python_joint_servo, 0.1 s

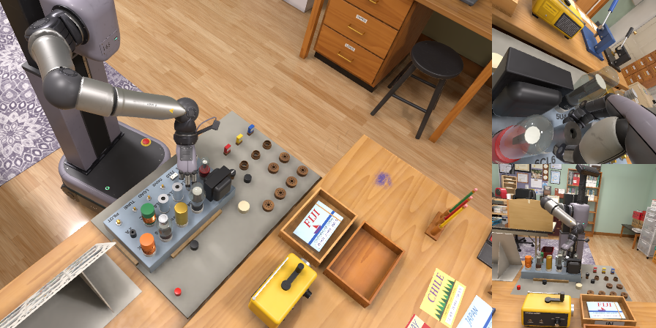R joints 114 41 49 98 -110 -79 118, 546 -229 115, 0 0 -100, 51 -86 0, 22, tips 13 22 104, 21 56 105, 5 56 105, -8 34 53. Torso joints 685. Base. Camera 864 -747 1089, -17 54 -82, 89 44 11
arm.servo_j([1.995, 0.714, 0.849, 1.713, -1.917, -1.370, 2.064])
arm.gripper.move(0.022)
arm.move_thumb(0.013, 0.022, 0.104)
arm.move_index(0.021, 0.056, 0.105)
arm.move_middle(0.005, 0.056, 0.105)
arm.move_ring(-0.008, 0.034, 0.053)
torso.move(0.685)
base.move(0.000, 0.000, 0.000)

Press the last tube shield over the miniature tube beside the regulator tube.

arm.servo_j([2.007, 0.718, 0.850, 1.721, -1.912, -1.378, 2.061])
arm.gripper.move(0.007)
arm.move_thumb(0.014, 0.038, 0.099)
arm.move_index(0.019, 0.046, 0.102)
arm.move_middle(0.005, 0.048, 0.102)
arm.move_ring(-0.008, 0.034, 0.051)
